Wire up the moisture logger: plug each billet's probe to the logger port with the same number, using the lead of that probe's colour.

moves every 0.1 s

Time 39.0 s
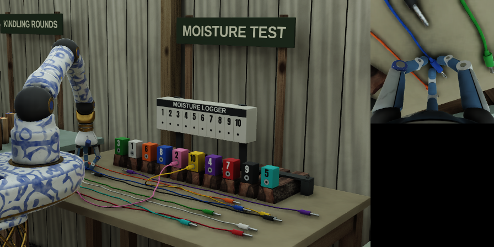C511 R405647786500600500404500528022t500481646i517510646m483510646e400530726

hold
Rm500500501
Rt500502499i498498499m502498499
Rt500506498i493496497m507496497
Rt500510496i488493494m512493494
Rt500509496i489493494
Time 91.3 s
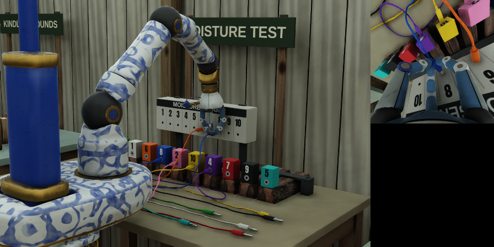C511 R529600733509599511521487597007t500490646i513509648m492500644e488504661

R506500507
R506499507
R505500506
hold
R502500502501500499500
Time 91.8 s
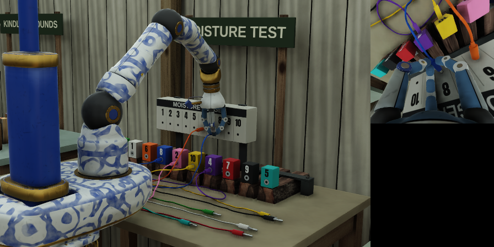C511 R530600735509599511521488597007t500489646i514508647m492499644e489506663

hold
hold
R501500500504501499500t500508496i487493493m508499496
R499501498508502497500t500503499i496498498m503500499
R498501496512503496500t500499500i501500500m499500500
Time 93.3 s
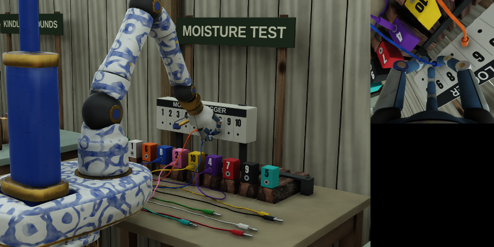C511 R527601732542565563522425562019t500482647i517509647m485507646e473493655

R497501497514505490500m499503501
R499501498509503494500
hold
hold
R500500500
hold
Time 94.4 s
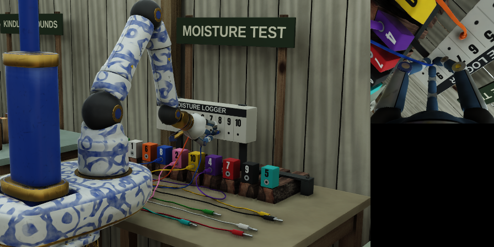C511 R526602730558538572510409540008t500489647i511506647m489506647e473499666

R500501501509503493500t500507497i491495495m508496496
R504500505t500514493i482490489m517491489
R506499507501500499500t500515491i481489487m518490487
R507499508t500508496i489494494m509495495
R509499512t500504498i494497497m504498498
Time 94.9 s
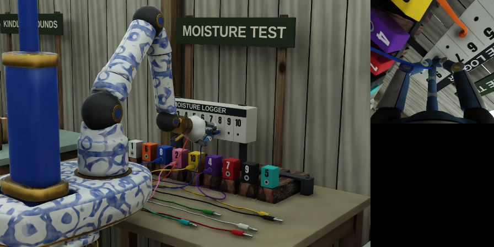C511 R527602732561531573506406535001t500492645i508505645m493504645e474504670

R512499514i493496497
R513500514t500505498i492496496m505497497
R512499513t500507498i491495496m506497497
Rt500509497i490496496m507497497
Rt500511494i489497496m508499497
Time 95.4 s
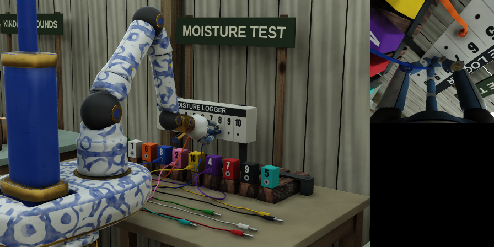C511 R529601735561531573506406535002t500489648i508500643m493500642e475504671

R510502510t500512493i488498496m509499497
Rt500513493i487497495m510498496
Rt500514493i486497495m511498496
R510502509i487496495m511497496
R506502504t500509495i492499498m506500498
R502502498t500500498i501504502m497505502
R500500491498500502500t500493500i508508504m491509504
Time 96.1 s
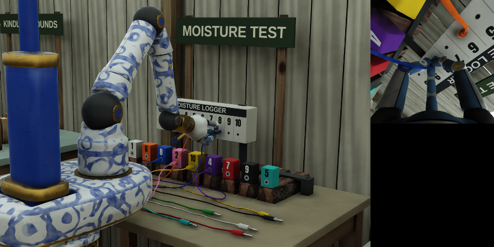C511 R529601734561531573506406535003t500489646i510503644m493502643e475504671

R500496486495500504500t500492500i508509503m490509504
R501487483491500508500t500492501i507507502
R499479484487500510500t500497500i504505501
R490477487487496506500i501501500
R480479491488491501500
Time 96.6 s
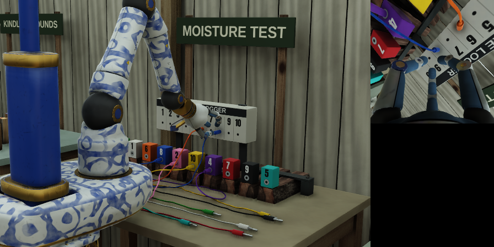C511 R526594726554550568514415551024t500481647i518511647m483510647e468492656

R470487498489487499500i499499500
R462493503488485499500i499499500
R458499506488484499500
R459502508488484498500
R459505510488484498500
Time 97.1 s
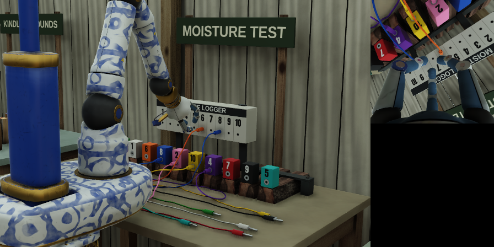C511 R505592729537564568495428570023t500481647i517510647m483510647e459485646

R459507512488484498500
R460509512488485499500
R461510511487485499500
R461510512488484498500
R460510513488484498500
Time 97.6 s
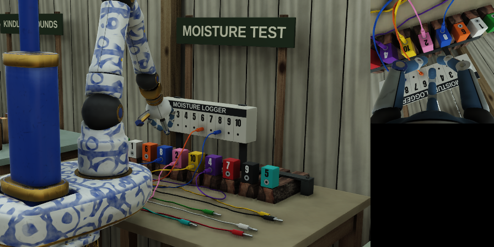C511 R484598735521577560472446579023t500481647i517510647m483510647e454485648

R460511514488484499500
R461512514488485499500
R462513513488485498500
R461513513488484498500
R461513514488484499500
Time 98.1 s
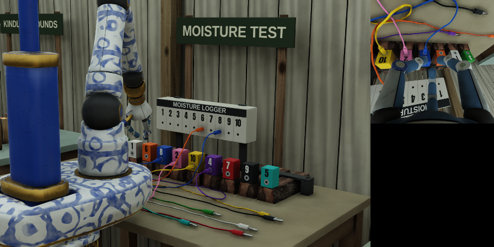C511 R462605742508589546448465578023t500481647i517510647m483510647e450489657

R462514515488485499500
R462515515488485498500
R462516514488484498500
R463516514488484499500
R462516515488485499500
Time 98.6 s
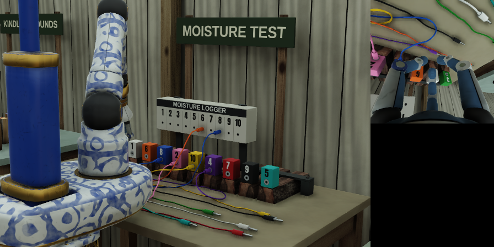C511 R442613749501597526427483566023t500481647i517510647m483510647e447497670

R462517515488485498500
R463518515488484498500
R464520515488484499500
R465521515489485499500
R472519511491488499500
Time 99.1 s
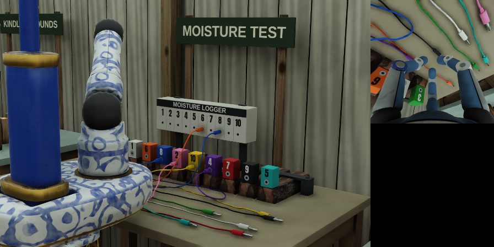C511 R423624756499600504411498545023t500481647i517510647m483510647e442513687

R482515507494492499500
R492508503497495500500
R498503501
hold
hold
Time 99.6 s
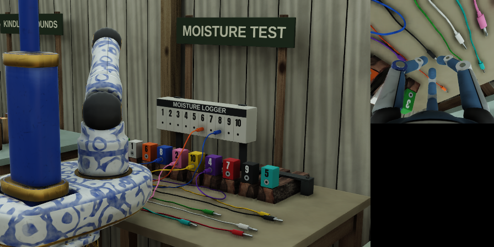C511 R420627757500600500408500539023t500481647i517510647m483510647e440520691

B500502500
B500507500
B500515500
B500523500
B500530500
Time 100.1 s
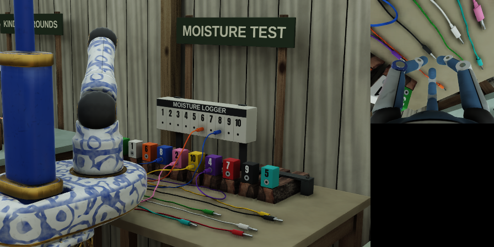C511 R415627762500600500408500539023t500481647i517510647m483510647e436520695

B500536499
B500541499
B500544499
B500546500
B500546500
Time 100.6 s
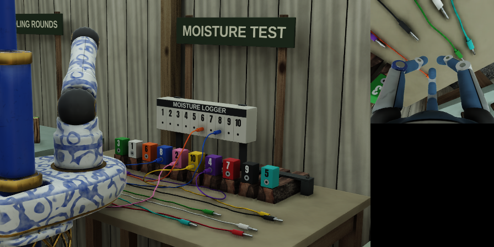C511 R398627776500600500408500540023t500481647i517510647m483510647e420520709

B499545500
B499543499
B500539499
B500533500
B500526500
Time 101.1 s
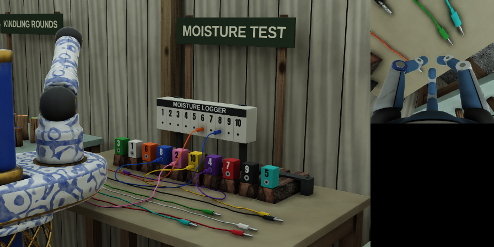C511 R382627790500600500408500540023t500481647i517510647m483510647e403520723

B500519500
B500511500
hold
hold
hold
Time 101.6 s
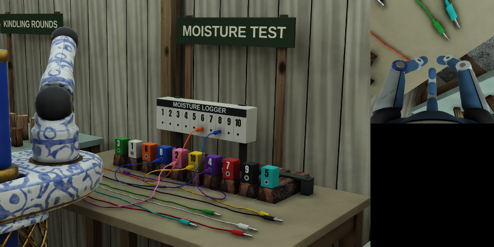C511 R380627792500600500408500540023t500481647i517510647m483510647e399520726

hold
hold
hold
R511504514
R522508529
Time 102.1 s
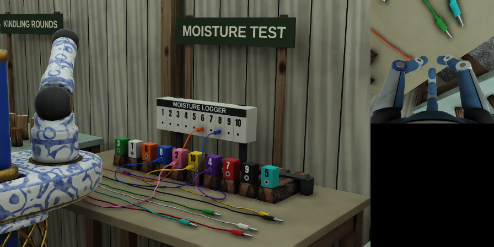C511 R383628796500600500408500540023t500481647i517510647m483510647e400522727

R528510535
R527510535
R527509535
R525509533
R516506521
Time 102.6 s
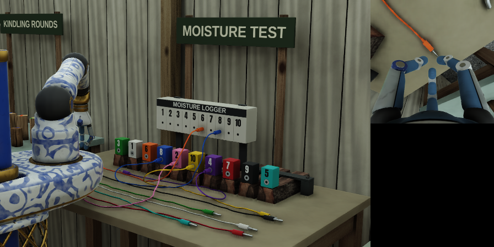C511 R396633813499600499408500540023t500481647i517510647m483510647e405543736

hold
hold
hold
R496495491500498499500
R495490480500496499500
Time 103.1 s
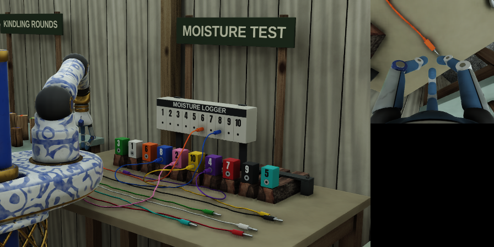C511 R396632812500600500408500538023t500481647i517510647m483510647e405543736

R505486467500494500500
R519486459500493501500
R532488459500493501500
R540492463499493500500
R546497468499494500500
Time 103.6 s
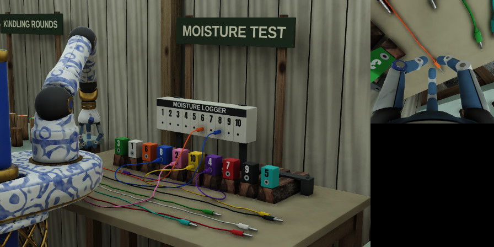C511 R409626793500600501404500526023t500481647i517510647m483510647e415520726

R549499472499494500500
R550501475499494500500
R550503477499495500500
R550506478499496500500
R549509480499496500500
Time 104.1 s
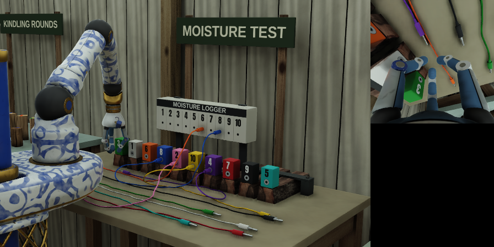C511 R436628780500600500402500517023t500481647i517510647m483510647e430514717

R539512485
R526513490500498500500
R512509495
R504503498
hold
hold
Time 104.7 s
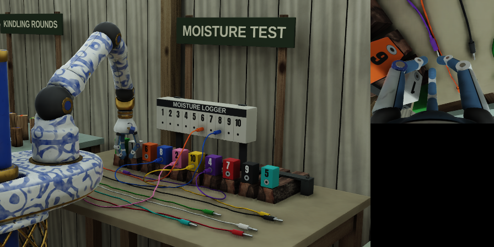C511 R445633776500600500401500515023t500481647i517510647m483510647e437516716

R504504491500504500500
R508511482500508500500
R508519482500510500500
R505525488500510500500
R502526494500509499500
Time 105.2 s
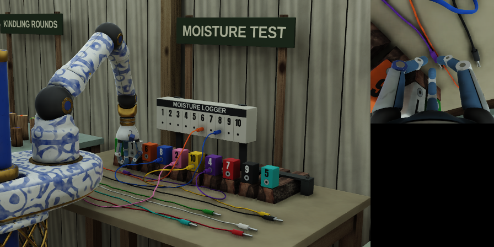C511 R448640770500600500404500528023t500481647i517510647m483510647e438517716

R501522497500508499500
R501516499500506500500
R500512499500504500500
R500506500
hold
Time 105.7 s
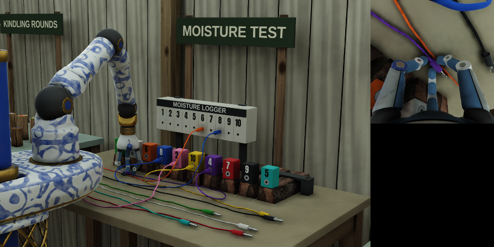C511 R448647769500600500407500537022t500481647i517509646m483509646e438521719

hold
hold
hold
Rt500505500i496498500m504498500
hold
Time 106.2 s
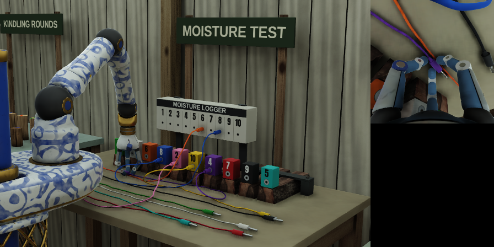C511 R448647769500600500407500537020t500483647i516509647m484509646e438521719

Rt500505500
Ri499500500m500501500
Rt500504498i494497498m505497498
Rt500509496i488494495m511494495
Rt500511494i485491492m515492492
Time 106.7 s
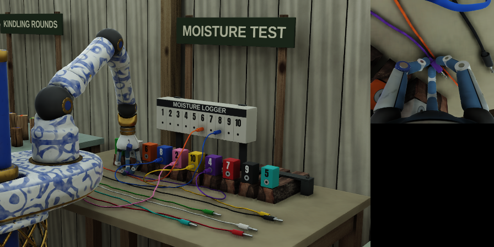C511 R448647769500600500407500537012t500487646i515509646m488505645e438521719

hold
Ri485491492
Rt500508496m509497495
hold
R500500500
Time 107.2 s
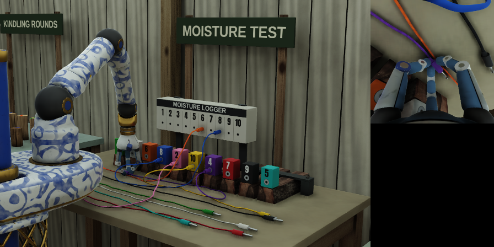C511 R448647769500600500407500537009t500489645i514509646m491502643e438521719

R500495499500502500500
R498488498500506500500
R498479494501511500500
R499471490501516500500
R502466488500518500500
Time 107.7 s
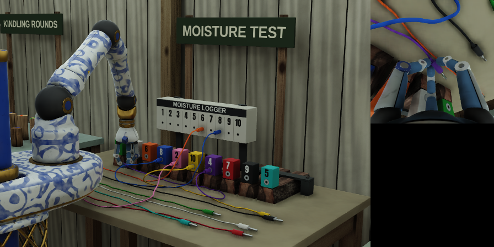C511 R448639766500600501414500550009t500489645i514510646m491501643e436514715

R504465487500519500500
R508466486500520500500e489476481
R512467486500520500500
R515469486500519500500
R518471486500519500500
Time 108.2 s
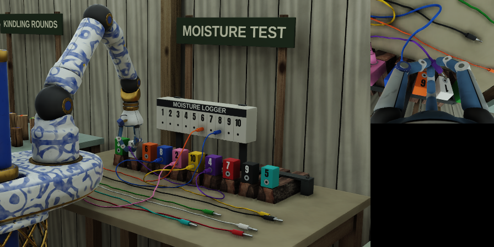C511 R454620759501600502439499579009t500489645i514510646m491501643e431502704

R521472486500520500500
R523474487500520500500
R526476488500519500500
R528478488500519500500
R530480489500519500500
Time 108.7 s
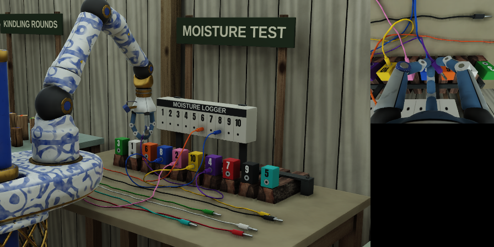C511 R467607752501600502471498596009t500489645i514510646m491501643e431496696

R530482491500519500500
R533483493500520500500
R534486496500520500500
R535490500500520500500
R535495505500519500500
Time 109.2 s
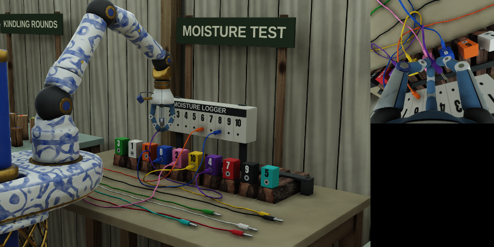C511 R485600750501600502507498600009t500489645i514510646m491501643e435497695

R531499509500517499500
R523502511501513499500
R513503509501508499500
hold
R501500501500501500500
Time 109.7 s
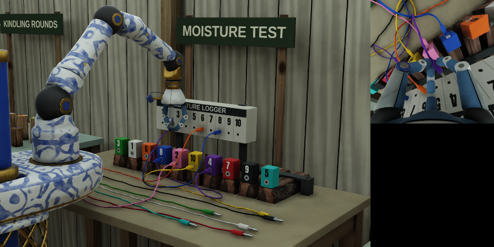C511 R493601754502600502524498597009t500489645i514510646m491501643e440503700

hold
hold
hold
R502501503500501500500
R505501506499502501500
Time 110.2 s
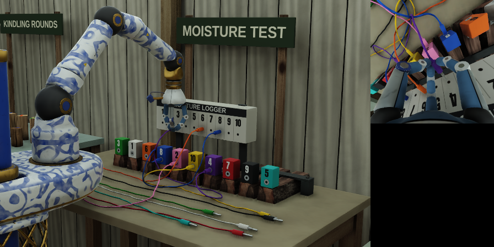C511 R494601754501600502525498597009t500489645i514510646m491501643e441503700

R506501507
R506500507
R506500507
R506499507501500499500
R504500504503500497500
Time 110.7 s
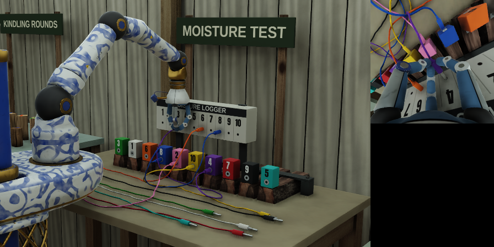C511 R497601758501600502526498597009t500489645i514510646m491501643e443507703

R501499502506500495500
R500498501507500494500
R501498501507500494500
R503499503
R504499505502500499500
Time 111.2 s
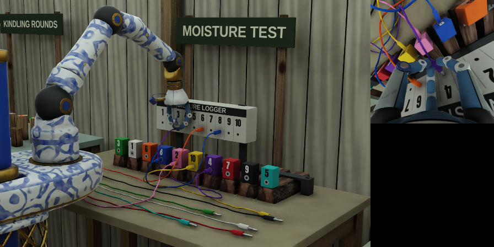C511 R498601759509599511525487596008t500489645i514510646m492501643e440503700

R506500507
R506499507
R505499506
hold
hold
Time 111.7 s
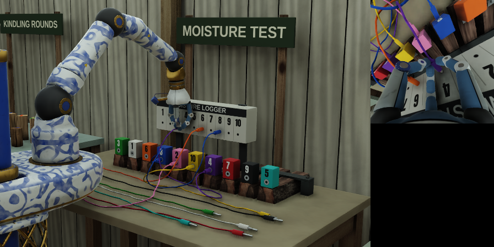C511 R499601761509599511525487596008t500488645i514508646m492499642e442505701

hold
R500500500503500497500t500507497i489494495m505501498
R498500498506501494500t500502499i496498498m502500499
R497500497510502492500t500499500i501500500m499500500
R496501496512503490500t500498500i501500500m499500500
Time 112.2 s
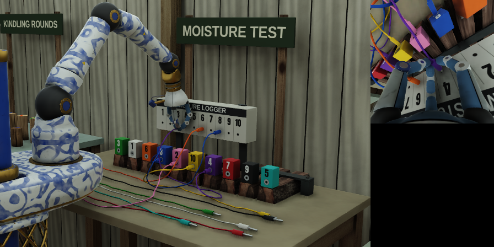C511 R499601761518596521525475593010t500488645i516509647m491500643e439500698

R496502495514503489500t500497500i501500499m498501500
R495502495514502488500t500498500
R495501495515502489500
R495501496515502490500
R497502495515502490500
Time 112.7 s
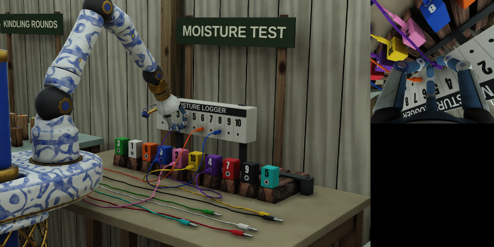C511 R497601759538582543521447582013t500485645i516509646m489501643e434493689

R497502496516502490500i499499500
R497502496516502491500t500499500m499501500
R497501496516502492500t500498501m497504502
R497502497517502492500m496506503
R497502498517502493500t500498501m496506503
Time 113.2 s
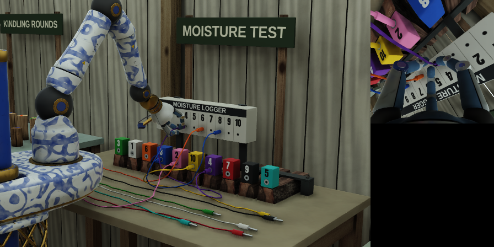C511 R496602757552559562514423562016t500484646i515508646m487505645e441494683

R498501498511501496500i500500501
Rm498503502
Rm499502501
hold
R500500500501501499500t500502500i497498499m502499500
R499501499507502497500t500504500i495497499m504498500
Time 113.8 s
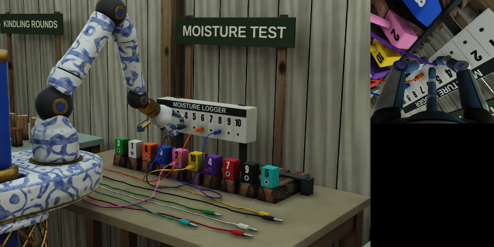C511 R496602757554553565512418556018t500483646i515508647m485509647e445496683

R497502498513502495500i495497500
R497502497517502494500t500504500i496498500m504498500e526520506
R497501498517502494500t500504500i497498500m504498500
R500501501511502496500t500502499i496498498m504498498
R504500505t500512494i483490490m516491490
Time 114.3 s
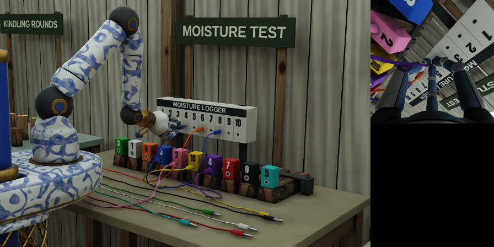C511 R495602756561532573506407535006t500489646i509505646m490506646e455504686

R506499507t500501500i498499499m502499499
R507499507t500504499i494498498m505497498
R510500511t500505498i493497496m506497497
R512501514t500507497i492497496m507497497
R514501516t500508496i491497496m508497497
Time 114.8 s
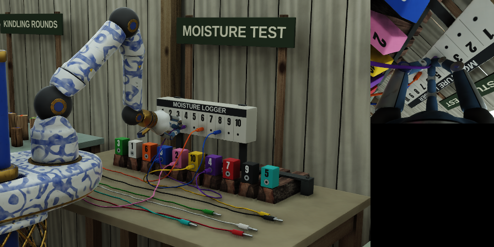C511 R497601758561531573506406534002t500488646i508502644m494502643e455505687

R515502516t500509495i490497495m508497496
R511502511t500510495i489496495m509496496
Rt500511494i488496494m510497495
Rt500512494i487496494m511497495
Rt500513493i486496493m512496494
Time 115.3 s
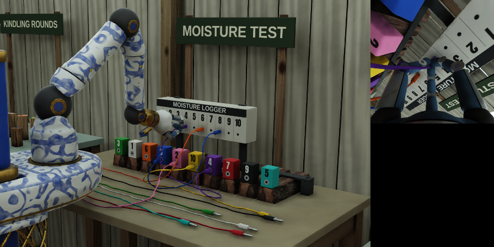C511 R498601760561531573506406534002t500488646i508501643m494501643e455505687

Rt500514493i485495493m513495494
Rt500515492i484495492m514495493
R510503509i484494492
R506503505t500510495i489497496m509498496
R502502499t500500498i500504500m498504501
R500501492497500502500t500494500i507508503m491508503
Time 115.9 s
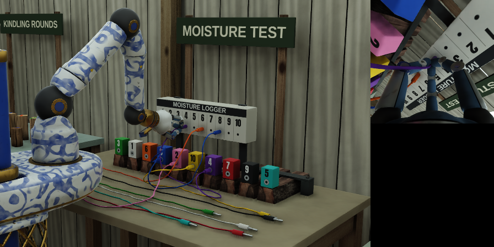C511 R498601760561531573506406534002t500488646i508502644m494502643e455505687

R500497486495500504500t500492501i509508503m489508504
R500487482491500508500i508507503
R498479483487500510500t500497501
R487477486487497506500i501501500m499501500
R475480489488492500500
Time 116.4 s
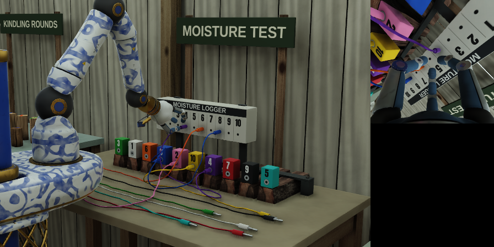C511 R496595752555549568515414549024t500481647i517511647m483510647e442492677

R466490496488488497500
R461500502488486496500
R461507507488486496500i500499500
R465511510487486496500
R467513510487486497500
